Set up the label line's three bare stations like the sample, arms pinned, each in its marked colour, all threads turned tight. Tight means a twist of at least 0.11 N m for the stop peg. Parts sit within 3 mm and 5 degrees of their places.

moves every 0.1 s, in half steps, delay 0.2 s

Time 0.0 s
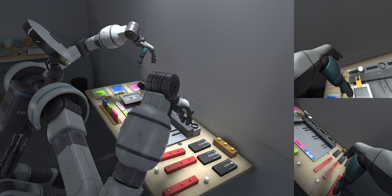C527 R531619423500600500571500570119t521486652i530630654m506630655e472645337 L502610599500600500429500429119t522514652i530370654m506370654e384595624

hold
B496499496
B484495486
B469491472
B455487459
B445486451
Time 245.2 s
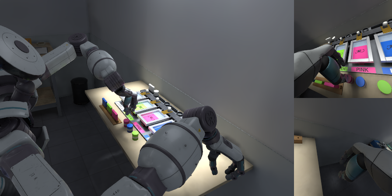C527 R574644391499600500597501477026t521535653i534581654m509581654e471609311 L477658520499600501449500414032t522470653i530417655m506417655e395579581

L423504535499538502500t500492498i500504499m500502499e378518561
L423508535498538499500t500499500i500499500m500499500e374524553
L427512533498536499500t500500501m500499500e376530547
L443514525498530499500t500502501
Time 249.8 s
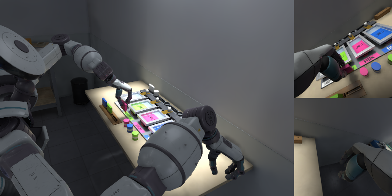C527 R574644391500600500597500477026t521535653i534581654m509581654e471608311 L471655535499600500414499449009t521456653i529428654m506427654e362584597

L609474522e563490473
L609478522e569496469
L609480522e566500470
L609482522e568504467
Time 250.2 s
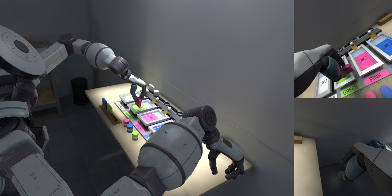C527 R574644391500600500597500477026t521535653i534581654m509581654e471608312 L490650539499600499414499449009t521456653i529428654m506427654e376582592

L610484524e568504464
L610488521500502497500e570508461
L611492522e573514457
L610502524e575522454
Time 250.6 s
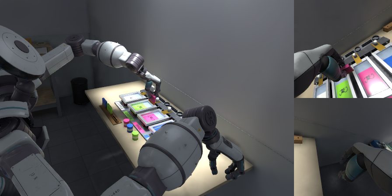C527 R574644391500600500597500477026t521535653i534581654m509581654e471609312 L515645544499600499414499449009t521456653i529428654m506427654e390582585

L609510522e576524450
L600530521e569532452
L585544517e564536456
L553556513502500497500
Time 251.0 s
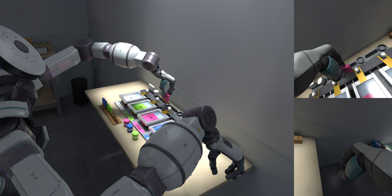C527 R574644391500600500597500477026t521535653i534581654m509581654e471608311 L537645548499600499413498450009t521456653i529428654m506427654e406585575

L525550507
L505532504
hold
hold
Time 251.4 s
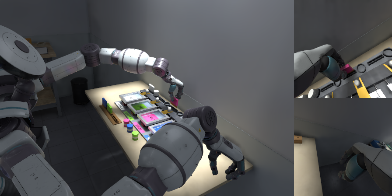C527 R574645391499600500597501477026t521535653i534581654m509581654e471608312 L549653551499600499413499450009t521456653i529428654m506427654e415592569

Lt503484495i500511496
hold
hold
hold
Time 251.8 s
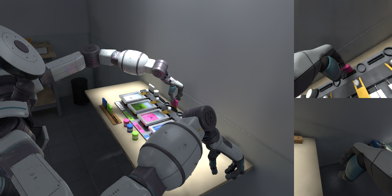C527 R574644391500600500597500477026t521535653i534581654m509581654e471608312 L549655551500600500413500450009t522456653i530428654m506427654e415593569

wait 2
L500504500
L502508501503500500500
L500510503503498500500
L499510502
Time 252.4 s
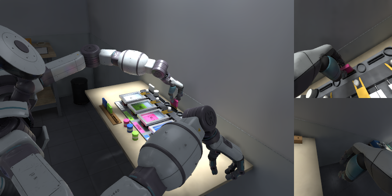C527 R574644391500600500597501477026t521535653i534581654m509581654e471608311 L549655551500600500413500450009t522456653i530428654m506427654e415593569

L499512502501498498500
L499514502
L500514500
L500512500
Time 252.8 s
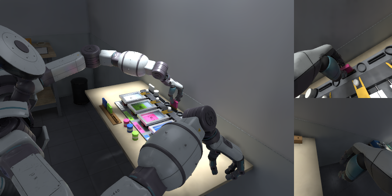C527 R574644391500600500597501477026t521535653i534581654m509581654e471608311 L549658551501600501414501449009t522456653i530428654m506427654e415594569

L500512500
L500512500
L500510500
L500506500
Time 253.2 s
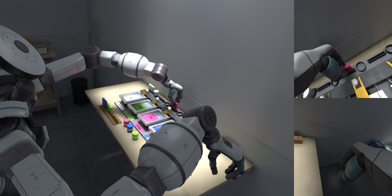C527 R574644391500600500597501477026t521535653i534581654m509581654e471608312 L549660552501600501414502449009t522456653i530428654m506427654e415595570

L500504500
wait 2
Lt501489497i500507498m500504498
L500502500t500498500i500502500m500501500
Lt500501500i500499500m500499500
hold
L500502500t500500499i500499500m500499500
L500496500t500501500i500499500m500499500
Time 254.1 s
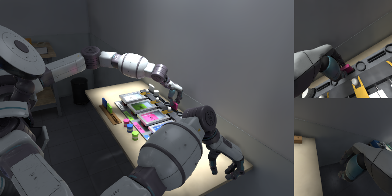C527 R574644391500600500597500477026t521535653i534581654m509581654e471608311 L549661552501600501414502449011t522458653i530427655m506426655e415596570

L500484500t500504500i500496500m500496500e501484496
L500470500t500508500i500493500m500493500
L497458500t500506500
L490450500
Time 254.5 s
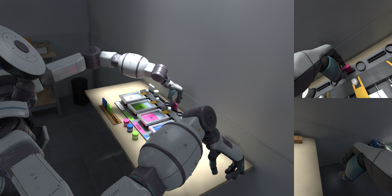C527 R574644391500600500597501477026t521535653i534581654m509581654e471609312 L549661552501600501414502449015t522460653i530424655m506424654e415595570

L459454501
L424462500e442466544
L396474501e418464558
L383486501499500502500e412470559
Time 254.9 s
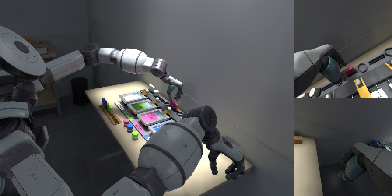C527 R574644391500600500597501477026t521535653i534581654m509581654e471609312 L548653551501600501414502449026t522465653i530418655m506418655e412591571

L379500501e410486559
L380504499e408490555
L382510500e408496551
L380510499e408494545
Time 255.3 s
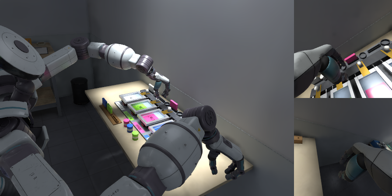C527 R574644391500600500597501477026t521535653i534581654m509581654e471608312 L524648551502600502414503449027t522466653i530418655m506418655e394585583

L380512499e407500542
L380514499e407506540
L382518500e408510535
L380518502e407510530
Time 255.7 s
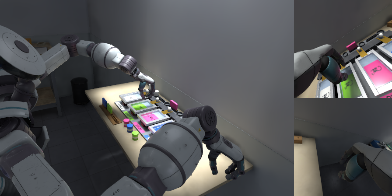C527 R574644391499600500597501477026t521535653i534581654m509581654e471609312 L504650551502600502414503449027t522466653i530418655m506418655e375584593

L380518499498498503500e403516529
L380518499e401518525
L382518500e399520521
L382518500499500504500e395522518
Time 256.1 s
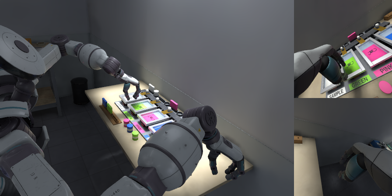C527 R574644391499600500597501477026t521535653i534581654m509581654e471608311 L477653551502600501414502449027t522466653i530418655m506418655e356586600

L383522499e396528514
L390522499e400530509
L412526501e418530505
L440524500e442524504
